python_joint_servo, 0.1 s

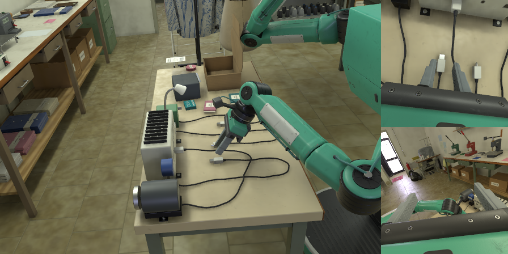R joints 76 38 -24 137 -110 69 42, 440 -78 467, 58 81 -7, 81 -59 -6, 110. L joints 67 32 -66 106 -134 88 57, 659 107 56, 52 -7 -85, -13 -99 0, 31. Torso joints 553. Camera 794 975 683, -5 -85 -53, -99 11 -8
right.servo_j([1.331, 0.666, -0.423, 2.386, -1.917, 1.208, 0.735])
right.gripper.move(0.110)
left.servo_j([1.168, 0.562, -1.160, 1.858, -2.334, 1.539, 0.995])
left.gripper.move(0.031)
torso.move(0.553)

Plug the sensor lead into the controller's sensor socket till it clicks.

right.servo_j([1.332, 0.666, -0.424, 2.387, -1.918, 1.209, 0.736])
left.servo_j([1.152, 0.574, -1.164, 1.887, -2.348, 1.547, 1.021])
left.gripper.move(0.025)
